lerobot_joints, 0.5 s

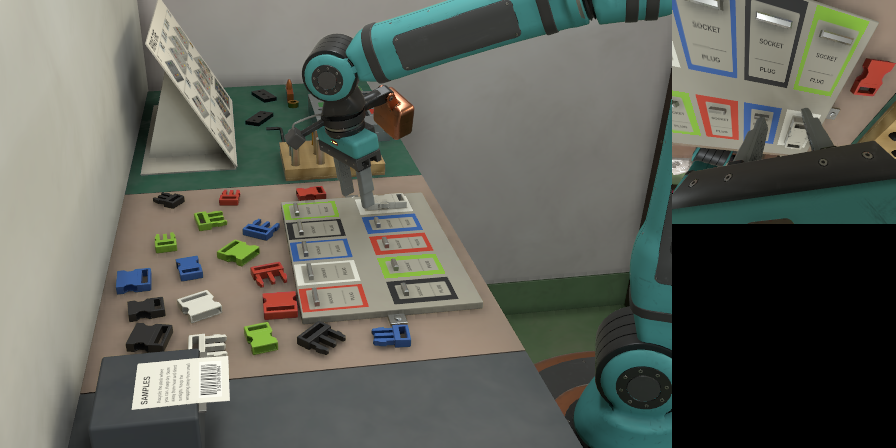R joints 30 -6 117 -8 76 132, 463 -268 57, -18 -5 -98, 35 -94 -1, 48. Camera 756 857 614, -20 -86 -47, -97 23 -1
{"j1.pos": 30.1, "j2.pos": -6.1, "j3.pos": 117.5, "j4.pos": -7.8, "j5.pos": 76.0, "j6.pos": 131.7, "grip.pos": 44}

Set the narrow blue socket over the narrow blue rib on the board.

{"j1.pos": 19.0, "j2.pos": 2.6, "j3.pos": 107.9, "j4.pos": -4.9, "j5.pos": 70.4, "j6.pos": 103.0, "grip.pos": 44}
